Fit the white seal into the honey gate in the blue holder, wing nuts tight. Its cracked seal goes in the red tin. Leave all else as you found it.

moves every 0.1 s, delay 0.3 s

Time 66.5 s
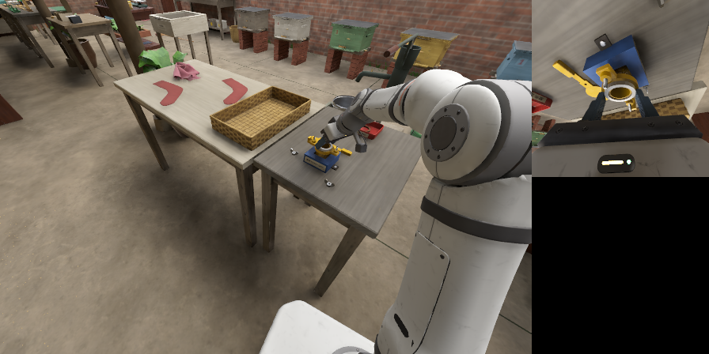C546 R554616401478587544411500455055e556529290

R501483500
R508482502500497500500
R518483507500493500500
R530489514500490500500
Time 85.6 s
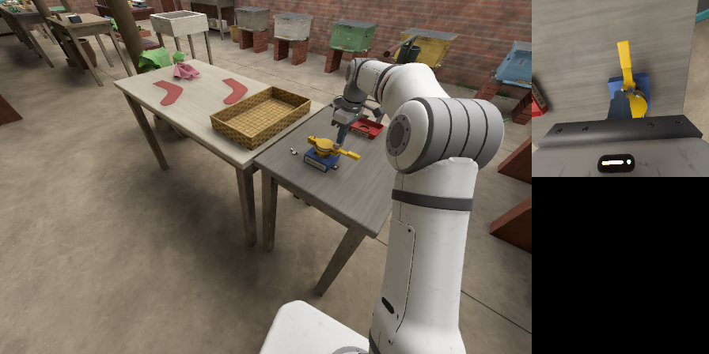C546 R568611395500600500429499429000e557538302

R478499490500495500500
R477499502500495500500
R480500512499495500500
R488500520499496500500
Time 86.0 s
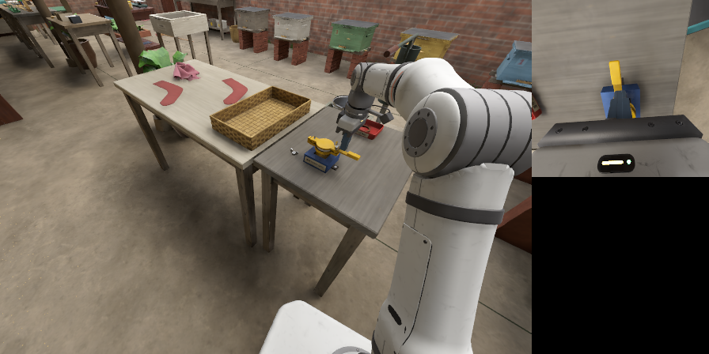C546 R566611387499600500434500425000e556534297

R497501523500496500500
R510501520501495500500
R518500515501495500500
R523500506500496500500
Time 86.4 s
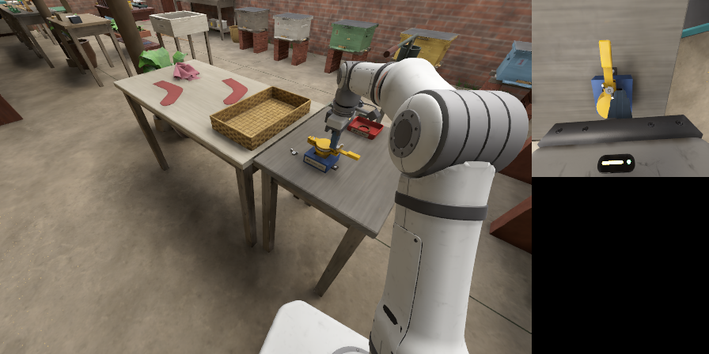C546 R558611392500600499440499420000e553538302

R523500495500496500500
R518500488501496500500
R512499486500496500500
R504494492
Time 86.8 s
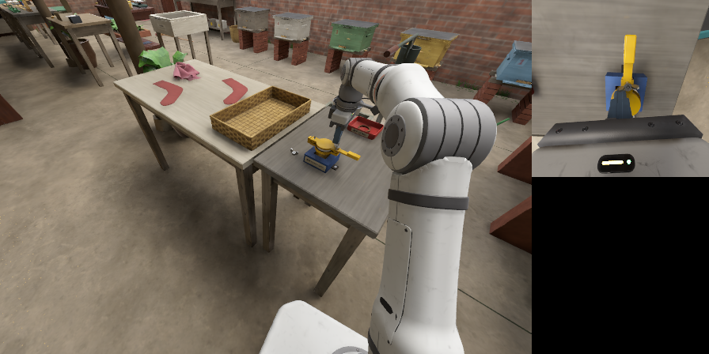C546 R565611397499600499445499416000e557540305

R500490498500500500518
R495490500
R491494499
R488497498
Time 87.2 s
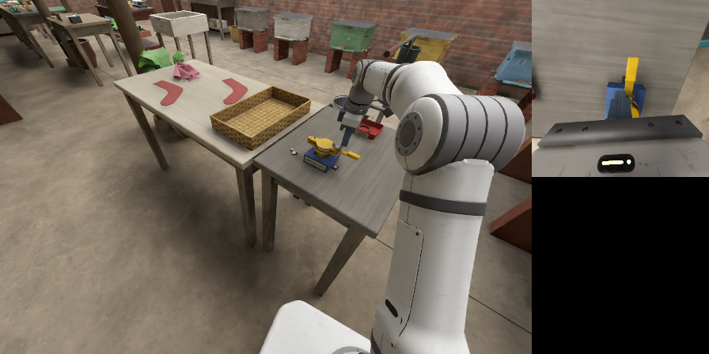C546 R569609393499600500449499414000e558537302

R487500497
R490505497
R496509499
R500509500
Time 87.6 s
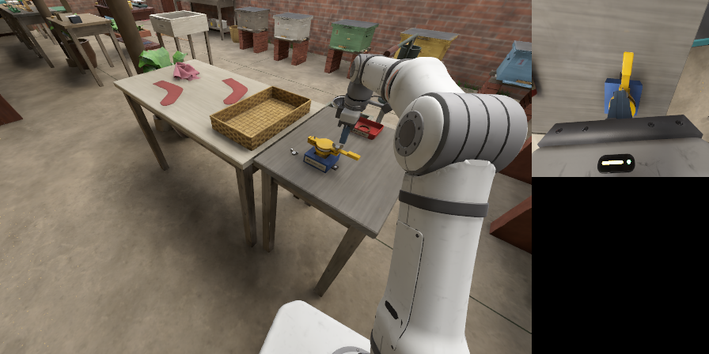C546 R566607393499600500448499414000e556537301

R500507500
hold
R500501500
R500500500500500500482
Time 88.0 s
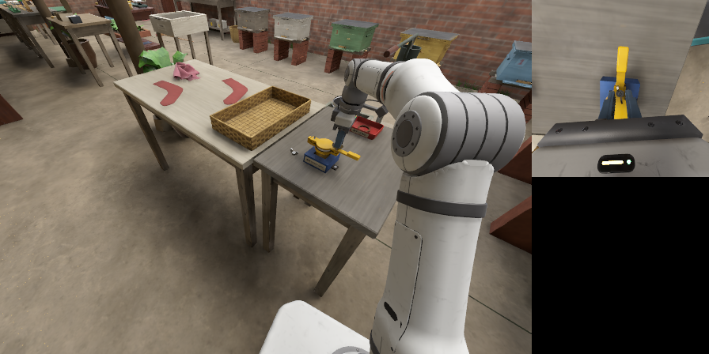C546 R564611392499600500448499414018e555536301

hold
hold
hold
hold
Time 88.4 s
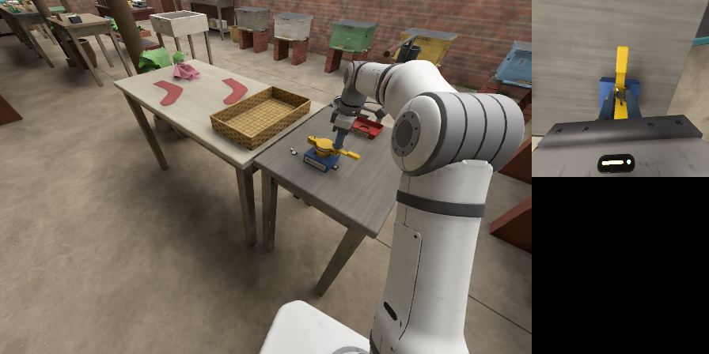C546 R564611392499600500448499414014e555537301

hold
R499500499500503500500
R499500499500522500500
R499500499500542500500
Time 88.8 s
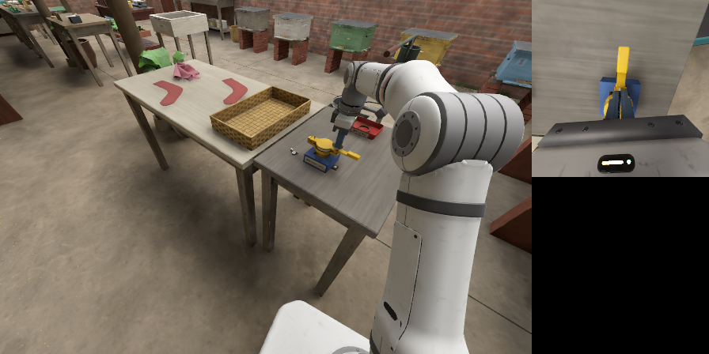C546 R564611392499600500448500414003e555537301

R499500499500552500500
R499500499500551500500
R500500499500532501500
R500500500500513501500
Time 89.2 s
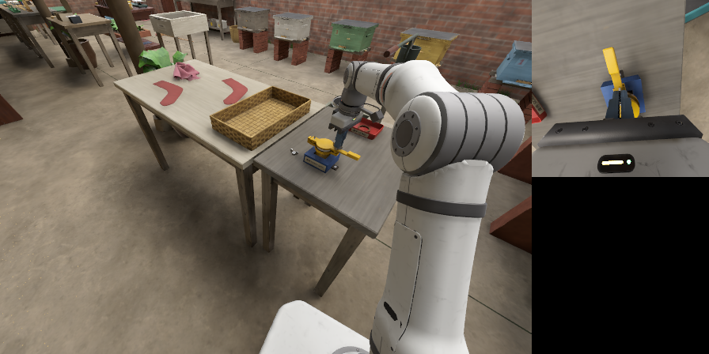C546 R564611392500600500413500450003e555536301

hold
hold
R500500500500501500514
hold
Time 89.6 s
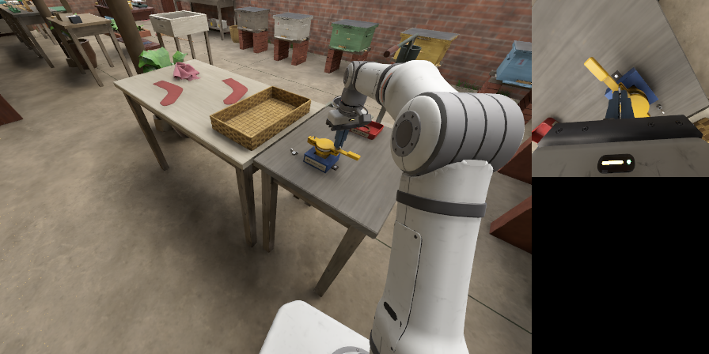C546 R564611392499600500403499477003e555537301

hold
hold
R500498499
R500492499
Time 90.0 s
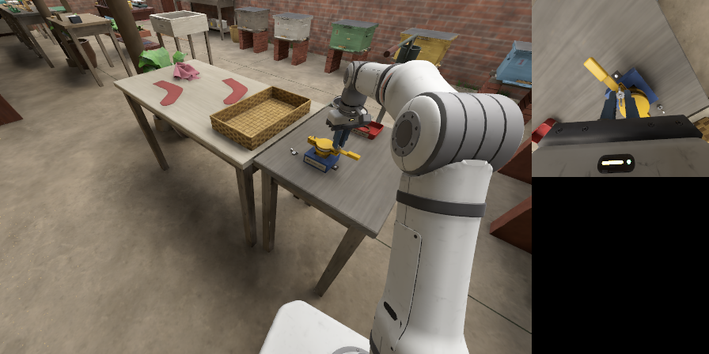C546 R564611392499600500403499477017e555537301

R498485501500499500500
R490483505500495500500
R480486510500491500500
R469490516500487499500
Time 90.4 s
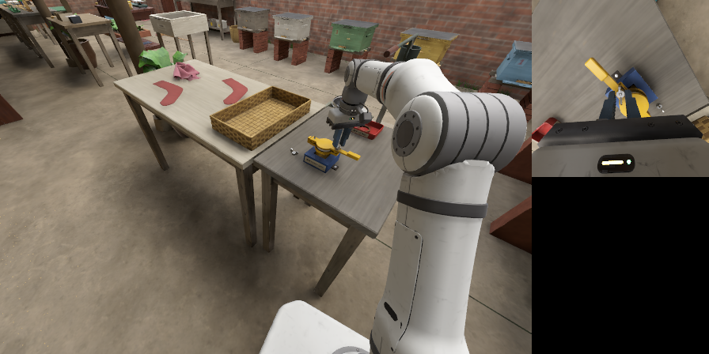C546 R563608392499600500403499477017e555536300

R462494520500485500500
R458501522500484500500
R459507521500483500504
R461515520500483500500
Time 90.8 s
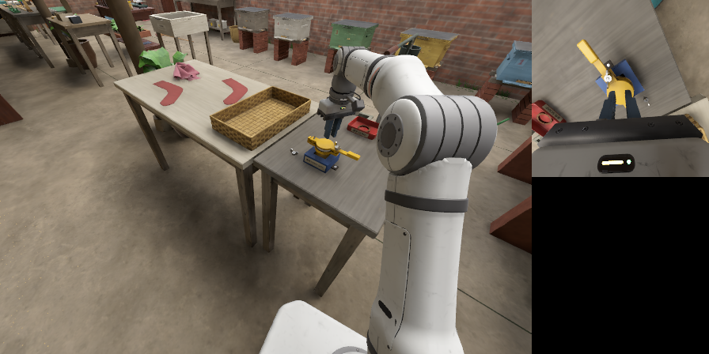C546 R551603398500600500408500460017e550540305

R465523518500484500500
R473532514500484500500
R481536509501485501500
R491532505501488501500
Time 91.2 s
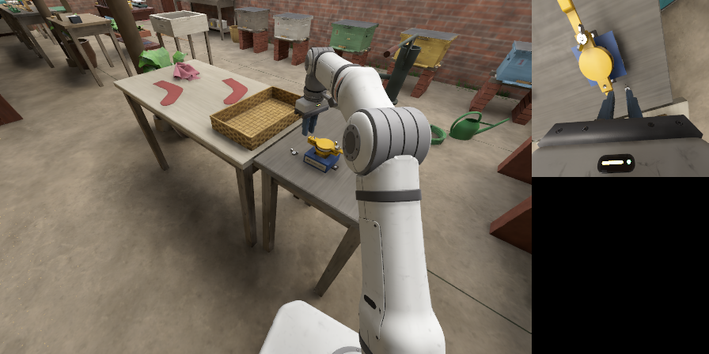C546 R537608406500600499419500441021e545547313

R496524502500491500500
R498513501
R499504500
hold
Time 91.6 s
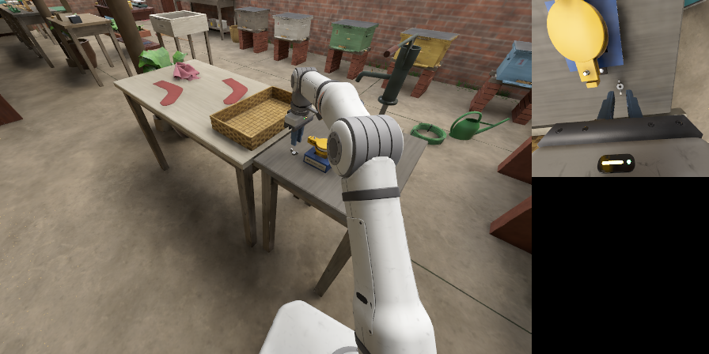C546 R530623410500600500433499425021e540554318

hold
R501510501501500500495
R502519502
R501519501
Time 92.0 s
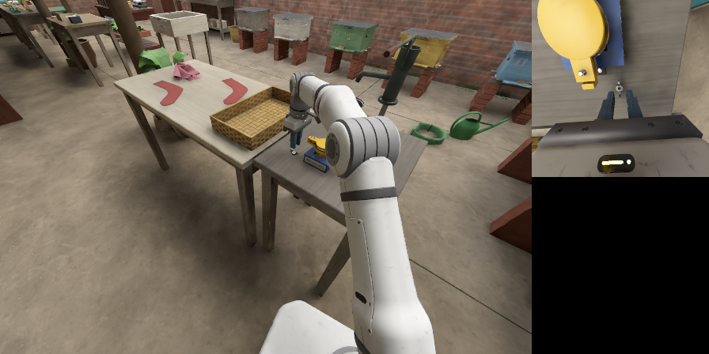C546 R529624410500600499434499425021e540554318

R500512500
R500507500
R500504500
R500502500
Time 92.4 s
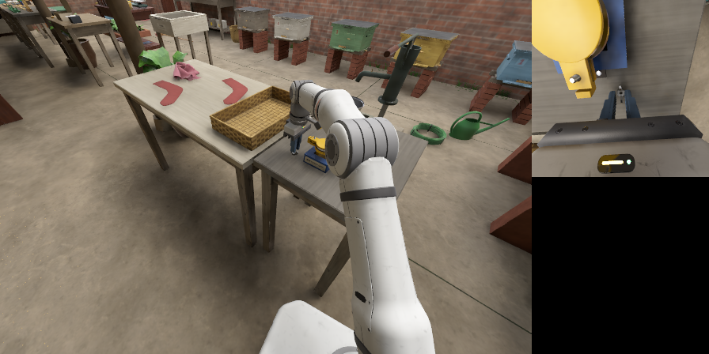C546 R530631410500600500434500425016e540555319

hold
R500500500500499500485
hold
R500500500500500500500
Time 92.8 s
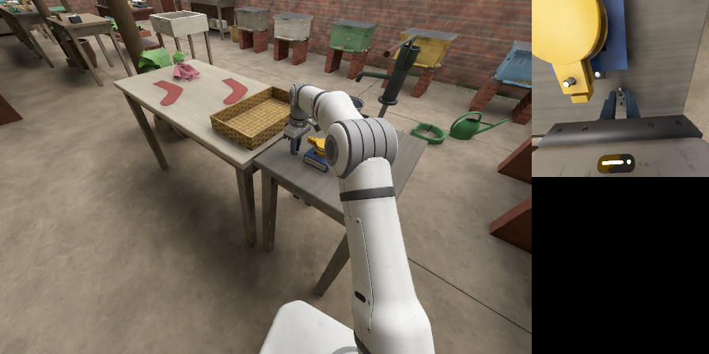C546 R530632410500600500434500425016e540556319

hold
hold
hold
hold
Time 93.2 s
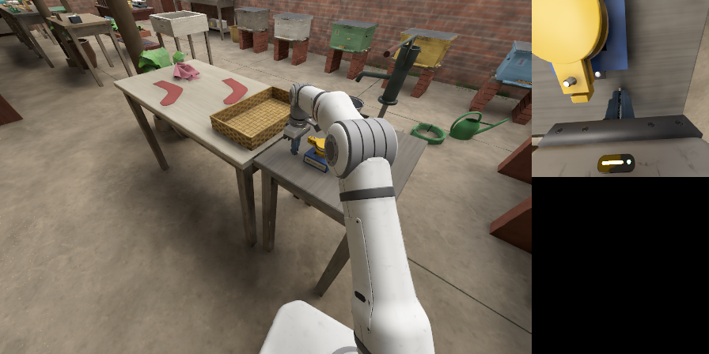C546 R530632410500600500435500424003e540556319

hold
R500493499
R500485499500501500500
R501474499500504500500
R503467499500508500500
R510459498500511500500
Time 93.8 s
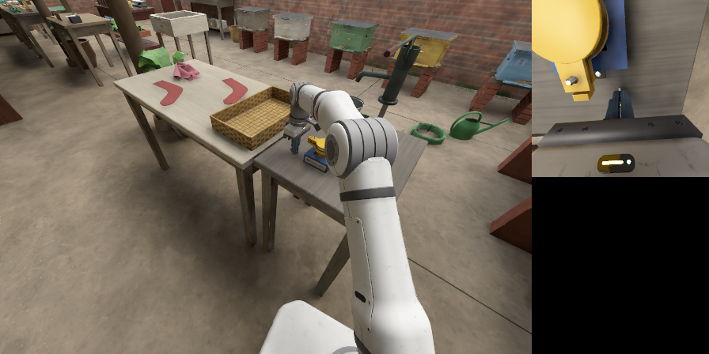C546 R530629410500600500434500425003e540555319

R517456497500513500500
R527463496500513500500
R533473495500513500500
R530489495500510500500
